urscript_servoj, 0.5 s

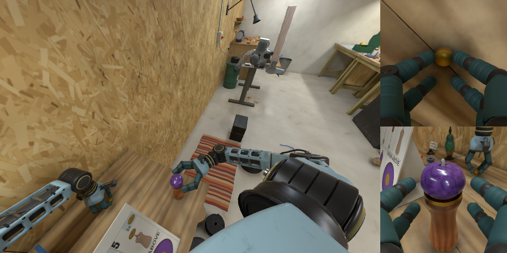R joints -12 59 -22 103 143 -61 -23, 336 -156 129, 7 99 -13, 100 -7 0, 64, tips 19 -40 131, 19 40 131, -19 40 131, -19 -40 131. L joints 68 32 -96 79 74 -70 40, 501 153 21, 0 1 -100, -98 20 0, 18, tips 19 17 131, 19 -17 131, -19 -17 131, -19 17 131. Torso joints 820. Base. Camera 121 -50 665, 59 -43 -68, -59 -81 0
servoj([-0.2170, 1.0384, -0.3918, 1.7960, 2.5016, -1.0634, -0.3951]) # right
rq_move(110) # right
set_thumb([0.019, -0.040, 0.131]) # right
set_index([0.019, 0.040, 0.131]) # right
set_middle([-0.019, 0.040, 0.131]) # right
set_ring([-0.019, -0.040, 0.131]) # right
servoj([1.1909, 0.5513, -1.6694, 1.3792, 1.2898, -1.2264, 0.6944]) # left
rq_move(213) # left
set_thumb([0.019, 0.017, 0.131]) # left
set_index([0.019, -0.017, 0.131]) # left
set_middle([-0.019, -0.017, 0.131]) # left
set_ring([-0.019, 0.017, 0.131]) # left
set_torso([0.820])
set_base([0.000, 0.000, 0.0000])

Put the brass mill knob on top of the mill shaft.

servoj([-0.2019, 1.0218, -0.4094, 1.8128, 2.4783, -1.0370, -0.3748]) # right
rq_move(121) # right
set_thumb([0.019, -0.034, 0.131]) # right
set_index([0.019, 0.035, 0.131]) # right
set_middle([-0.019, 0.035, 0.131]) # right
set_ring([-0.019, -0.034, 0.131]) # right
servoj([1.1880, 0.5513, -1.6698, 1.3781, 1.2865, -1.2202, 0.6949]) # left
rq_move(255) # left
set_thumb([0.019, 0.002, 0.124]) # left
set_index([0.019, 0.007, 0.120]) # left
set_middle([-0.019, 0.005, 0.120]) # left
set_ring([-0.019, -0.005, 0.120]) # left
set_base([0.000, 0.000, -0.0002])
